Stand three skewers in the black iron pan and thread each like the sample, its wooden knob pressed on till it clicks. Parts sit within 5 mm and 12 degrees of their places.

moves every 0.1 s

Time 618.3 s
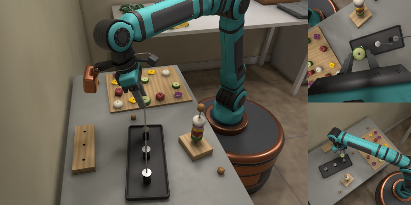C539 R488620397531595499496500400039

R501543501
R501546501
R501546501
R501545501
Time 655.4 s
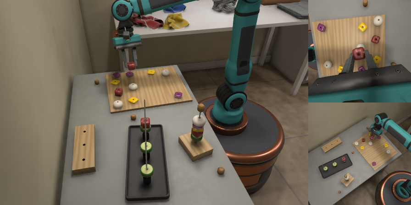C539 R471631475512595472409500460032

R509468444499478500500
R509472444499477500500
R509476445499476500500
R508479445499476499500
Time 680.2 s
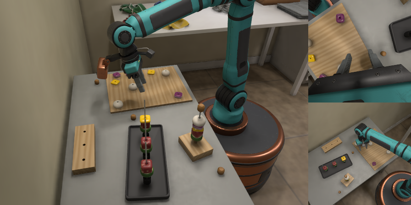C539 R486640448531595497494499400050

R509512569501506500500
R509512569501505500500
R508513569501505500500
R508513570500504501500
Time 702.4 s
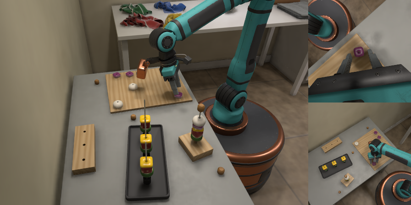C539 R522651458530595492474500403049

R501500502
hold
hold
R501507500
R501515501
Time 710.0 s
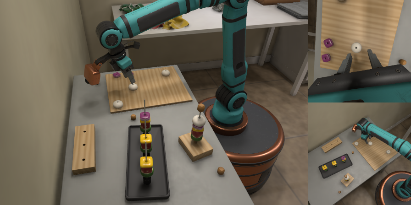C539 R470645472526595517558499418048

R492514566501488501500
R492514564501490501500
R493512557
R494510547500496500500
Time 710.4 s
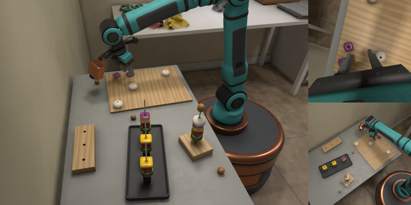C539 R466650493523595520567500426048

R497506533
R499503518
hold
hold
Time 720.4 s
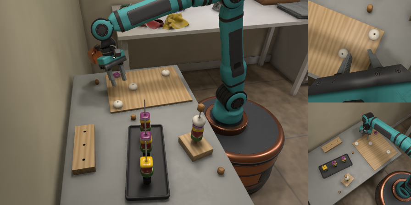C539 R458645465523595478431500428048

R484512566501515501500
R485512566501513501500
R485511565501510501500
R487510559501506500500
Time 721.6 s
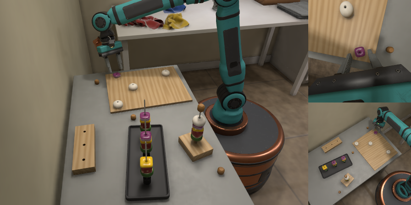C539 R449652501518595475419500442048

R501514501500499500500
R501519501
R501517501
R501511501
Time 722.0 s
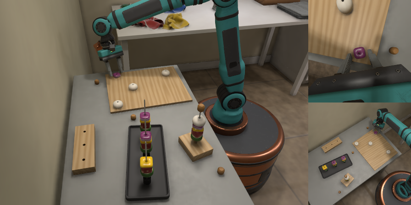C539 R449658501519595475419501441048

hold
hold
R501499500500500500480
hold
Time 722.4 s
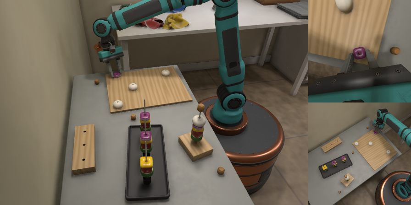C539 R450659501519595475419501441033

hold
hold
R501497499
R502488492500500501494
R505478481
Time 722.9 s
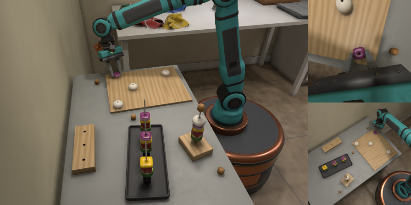C539 R450657500518595475419500441034

R509471465500499500500
R512469451499497500500
R514471442499495500500
R515473438499492500500
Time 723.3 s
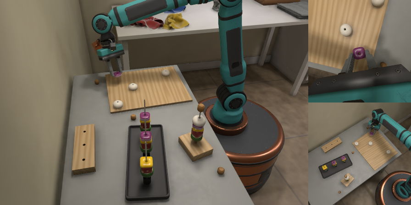C539 R453647484519595476421500438033

R516475436499490500500
R516475436499488500500
R516476436499486500500
R516476437500485499500
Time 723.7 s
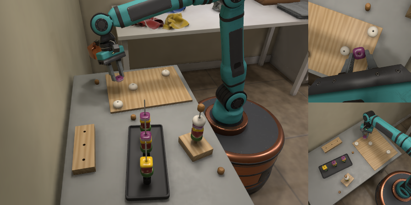C539 R459639462522595479431500427033

R516477437500485499500
R517477437499484499500
R517477436499484500500
R517477436499483500500
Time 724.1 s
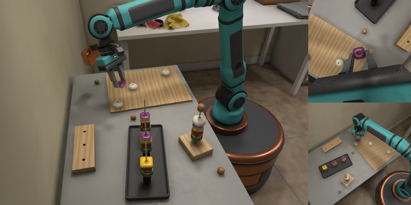C539 R464632441526595484446500416033

R516478436499483500500
R516478437499483500500
R516478437499483499500
R517478437499483499500
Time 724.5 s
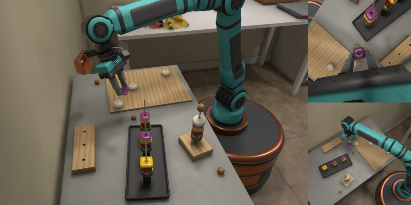C539 R469625419528595489464500407033

R516478436499483499500
R516478437499484500500
R516479437499484500500
R516480437500485500500
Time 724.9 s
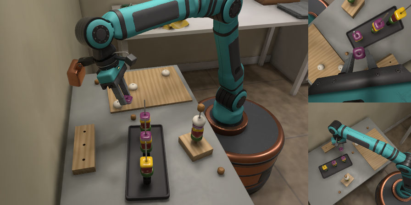C539 R474618397530595495483500401033

R516480436500486500500
R517481436500487499500
R517482436499488499500
R517483436499489499500
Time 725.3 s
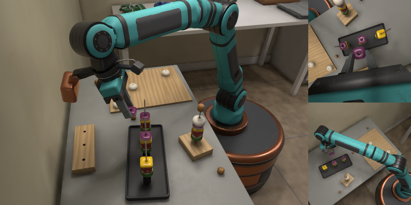C539 R479613378530595500496501400033

R516485436499492500500
R515489438499494500500
R513496449
R510502462500499499500
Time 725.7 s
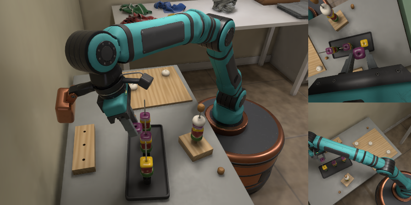C539 R484609357530595502505500400033

R506503479
hold
R502500498
hold
hold
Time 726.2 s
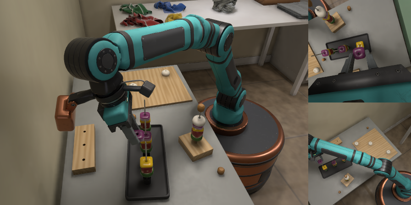C539 R485610352531595502505500400033

R508501501
R515504502
R517507502
R513509502
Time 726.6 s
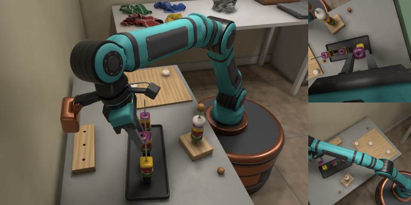C539 R488612352531595502505500400033

R508510501
R504512501
R502517500
R501524501
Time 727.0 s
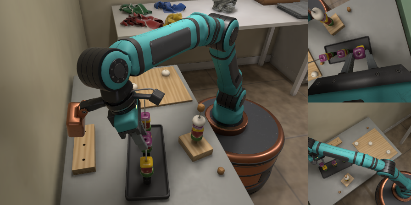C539 R490617352531595502505500400033

R501533501
R501539501
R501538501
R501532501
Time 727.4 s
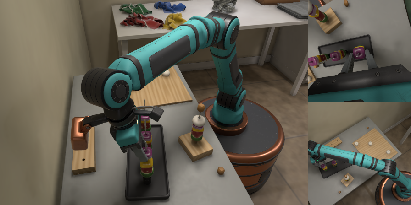C539 R490629352531595502505500400033

R501520501
hold
R501502501
hold
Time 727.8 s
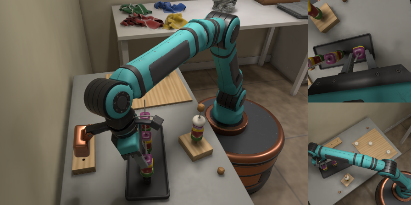C539 R490635352531595502505500400033

hold
hold
R501499501500500500514
R501499501500500500513
hold
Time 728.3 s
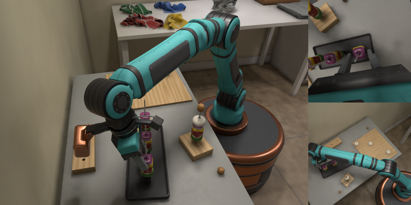C539 R490635352531595502505500400046

hold
R501496501
R497484502
R492471505
R486463518
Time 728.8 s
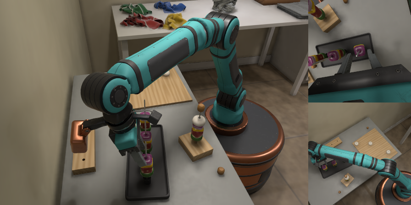C539 R488629353531595502505500400046

R483463535
R483473551
R486484560
R489497565
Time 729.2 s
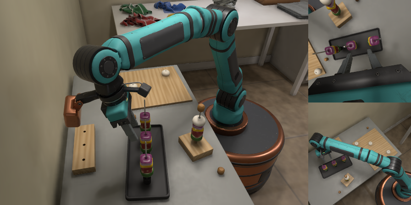C539 R482621369531595501505500400046

R491504566
R492508567
R493511566500500501511
R494513566
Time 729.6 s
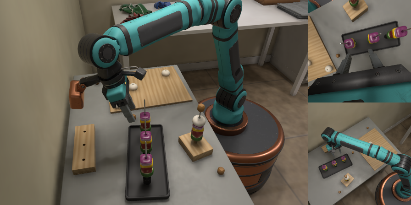C539 R479624388531595501505500400052

R494515566
R494516566
R495517565
R496518565
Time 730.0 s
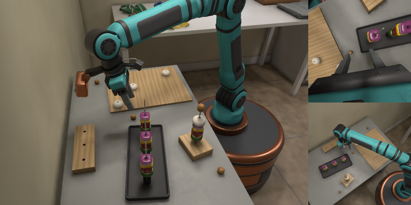C539 R477630410531595501504500400057

R496518565
R495518565
R495518565
R496519565
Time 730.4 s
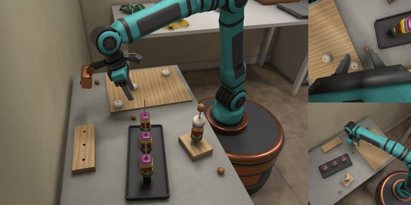C539 R475637432531595501504499400057

R496519565
R496518565
R495518565
R495518563
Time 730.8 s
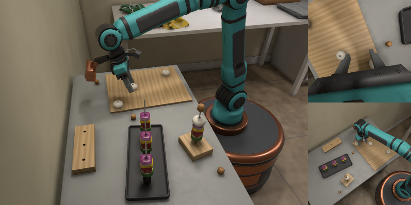C539 R473644456531595501504499400057

R496517560
R497514551
R498510540
R499506524
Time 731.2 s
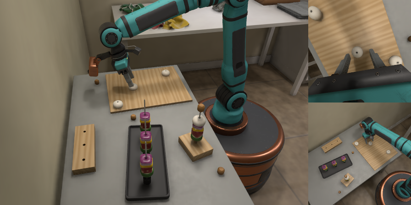C539 R471649473531595501504499400057

R500503512
hold
hold
hold
R500508501
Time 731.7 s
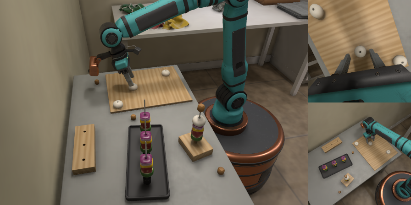C539 R471650474531595501505500400057

R500517500
R501523500
R501522500
R502514501
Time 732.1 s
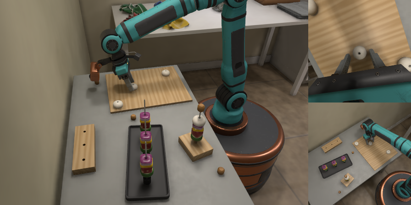C539 R471658474531595501505500400057

R501506501500500500500
hold
R501499500500500500479
hold
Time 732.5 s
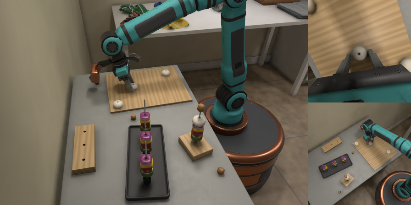C539 R471659474531595502505500400043

hold
R501499501
R501496501
R501483499
R501467496
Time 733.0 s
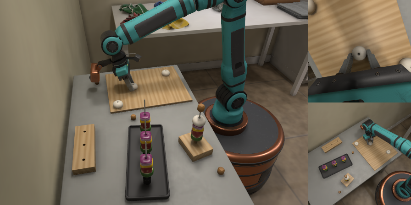C539 R471657474531595502505500400042

R503452485
R504445474
R506446461
R507451452
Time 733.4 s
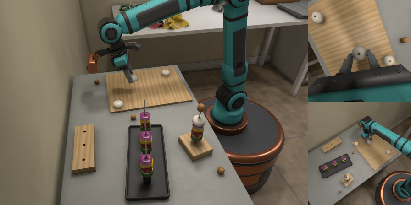C539 R472641466530595502505500400042

R508458444
R509463439
R510468437
R510471436
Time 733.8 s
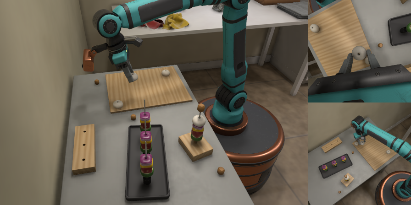C539 R475628447531595502505501400042

R510474434
R510476433
R510476433
R510477434
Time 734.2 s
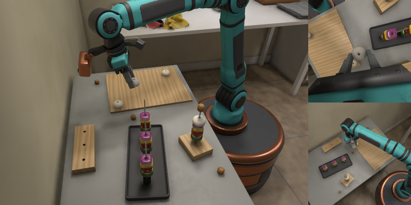C539 R478620424530595502505501400042

R510477435
R509478438
R508481447
R506484459
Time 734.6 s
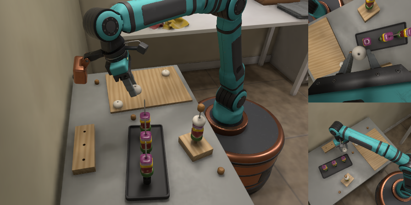C539 R480613403530595502505501400042

R505490475
hold
hold
hold
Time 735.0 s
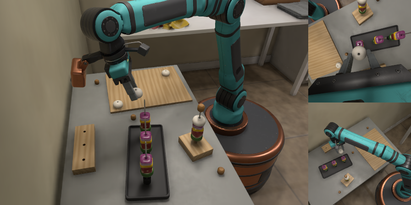C539 R482610397531595502505500400042

hold
R508500501
R516502501
R520505502
R518507502
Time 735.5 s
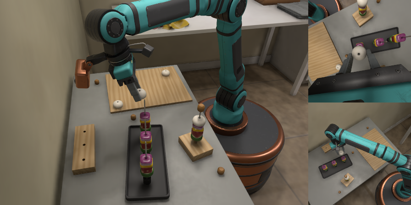C539 R485612397531595502505500400042

R512509502
R506510501
R503513501
R501516501
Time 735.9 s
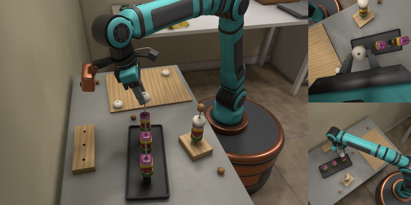C539 R488615397531595502505500400042

R501525501
R501533501
R501535501
R501530501
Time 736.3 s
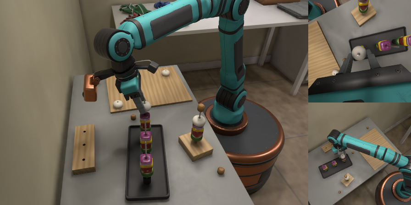C539 R488626397531595502505500400042

R501519501
hold
hold
hold
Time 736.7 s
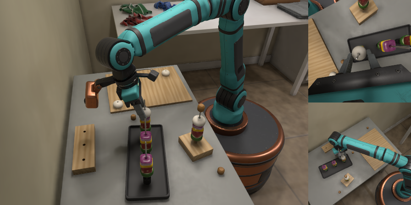C539 R488631397531595502505500400042

hold
R501498501500500500514
hold
hold
hold
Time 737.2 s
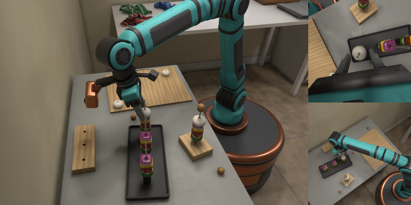C539 R488631397531595502505500400056

R496493501
R486483501
R475482510500504500500
R468492525500510500500
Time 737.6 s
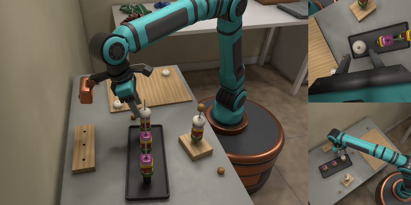C539 R482627398531595501502500400056

R467506540500515500500
R471517548500519500500
R474523550500521501504
R476526549500523501500
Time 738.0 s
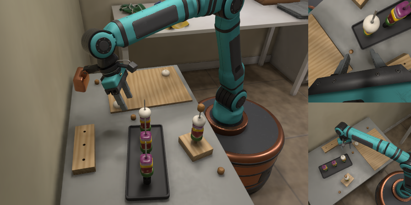C539 R472633413531595494480500402060

R477527549500523501497
R477527550500523500500
R476528551500521500500
R476528551500519500500
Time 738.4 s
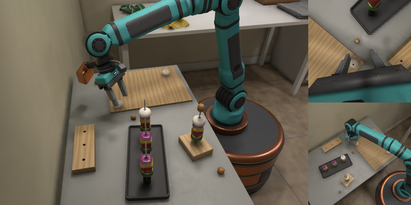C539 R465641428529595487458500409057

R478525546501514501500
R483520539501508501500
R489513527
R494507515
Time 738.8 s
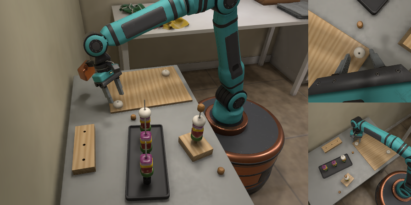C539 R458649441527595483447500415057

hold
hold
hold
R501508501
R502518501
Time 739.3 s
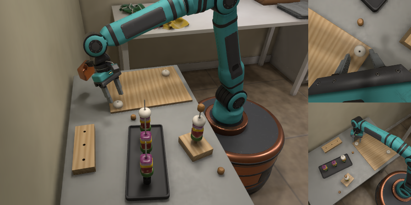C539 R457650443526595484447500415057

R502524500
R502522500
R502514500
hold
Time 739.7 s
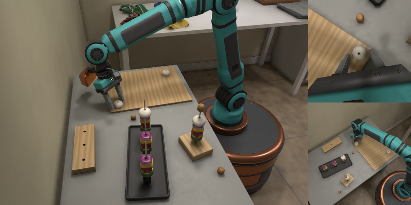C539 R458658443526595484447500415057

hold
R501499501500500500480
hold
hold
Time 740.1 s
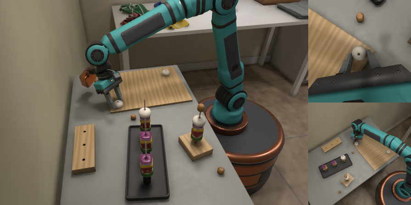C539 R458659443526595484447500415042

hold
R501496500
R501483499500500500494
R502468496
R505453488
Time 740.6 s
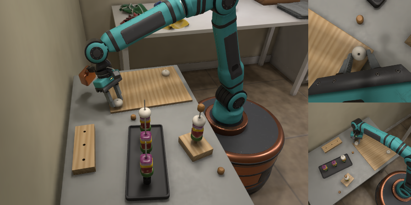C539 R458655442526595484447501415042

R509446478
R513446467
R516450459499498500500
R519457452499494500500
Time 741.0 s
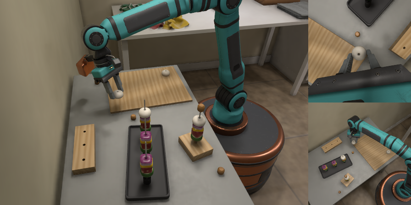C539 R460639434526595484447501415042

R521462448499489500500
R522467445500485500500
R523471443500483499500
R523474442499481499500
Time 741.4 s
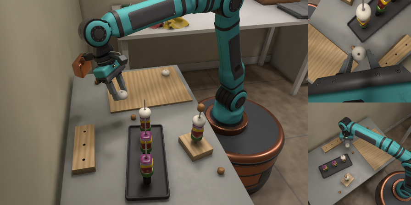C539 R468626414528595489461501408042

R523475442499480499500
R523475442499481500500
R523476442499482500500
R523476443499484500500
